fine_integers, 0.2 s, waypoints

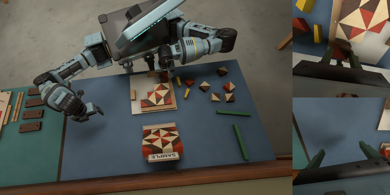R 457 -381 171, -1 0 -100, 0 100 0, 110. L 328 86 104, -1 -1 -100, -22 -97 1, 47. Base. Camera 784 -107 937, -39 5 -92, 32 94 -9
45707,-38145,17141,-9,-31279,7,11000,32844,8597,10384,31136,-3505,-106,4701,0,0,0

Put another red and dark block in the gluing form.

45729,-38145,17113,-10,-31278,9,11000,32803,8729,9184,31161,-3645,-80,3719,-8,-4,-1
